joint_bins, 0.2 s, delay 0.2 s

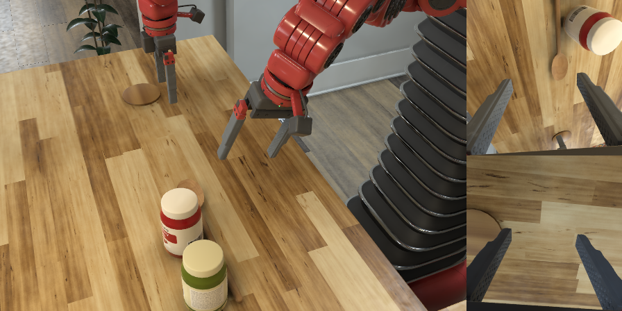R joints 4 34 -11 0 4 -34 18, 712 -43 86, 0 0 -100, 0 100 0, 80. L joints -26 34 34 7 12 -40 -127, 669 319 168, 24 -26 -93, 97 -1 25, 80. Torso joints 715. Camera 927 919 703, -28 -72 -64, -93 36 -1

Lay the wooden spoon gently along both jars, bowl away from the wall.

done
